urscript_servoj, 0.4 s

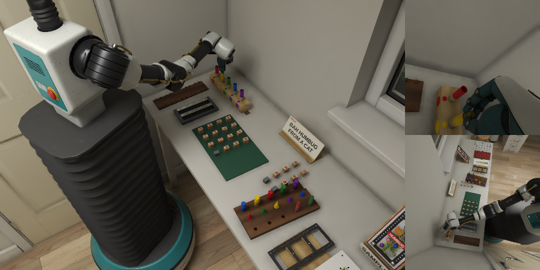R joints 45 -6 46 19 -58 -39, 657 -99 882, 5 2 -100, 80 60 5, 1, tips 15 39 124, 24 56 125, 6 55 125, -10 42 57, -21 40 53. Torso joints 439. Base. Camera -401 -863 1850, 51 45 -74, 60 -80 -7
servoj([0.7871, -0.1107, 0.8043, 0.3260, -1.0120, -0.6876])
rq_move(251)
set_thumb([0.015, 0.039, 0.124])
set_index([0.024, 0.056, 0.125])
set_middle([0.006, 0.055, 0.125])
set_ring([-0.010, 0.042, 0.057])
set_little([-0.021, 0.040, 0.053])
set_torso([0.439])
set_base([0.000, 0.000, 0.0000])

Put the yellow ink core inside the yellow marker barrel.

servoj([0.7236, -0.0944, 0.9748, 0.3111, -1.1109, -0.6484])
rq_move(232)
set_thumb([0.015, 0.034, 0.124])
set_index([0.024, 0.060, 0.125])
set_middle([0.006, 0.059, 0.125])
set_ring([-0.010, 0.043, 0.056])
set_base([0.000, 0.000, 0.0002])
